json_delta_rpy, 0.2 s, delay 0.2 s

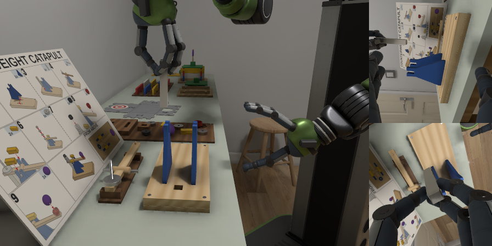R 559 -109 996, -6 9 -99, -53 84 11, 0, tips 0 -9 144, 12 16 147, -12 1 144. L 394 7 838, 77 -64 -4, -3 2 -100, 126, tips 0 75 145, 12 -74 147, -12 -74 147. Base. Camera 868 399 1069, -56 -77 -31, -81 59 0

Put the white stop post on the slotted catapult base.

{"right": {"position": {"x": 14.5, "y": 37.1, "z": -14.2}, "index": {"index_x": 0.0, "index_y": -2.0, "index_z": -1.0}}}
